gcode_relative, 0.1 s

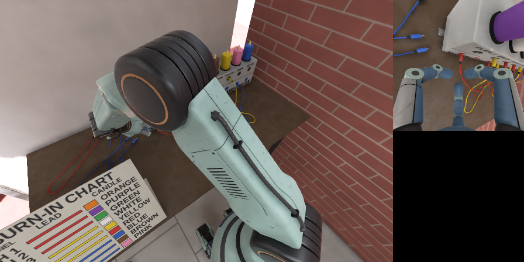R 546 184 145, 49 -36 -80, -20 -93 30, 24, tips 0 -20 132, 18 10 133, -17 10 132. Base. Head -28 54. Camera 37 175 711, 52 -28 -81, -47 -88 0

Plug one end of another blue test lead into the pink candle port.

G91 G1 X0.0 Y21.5 Z-7.6 A0.1 B-0.1 C-3.0 S24.8
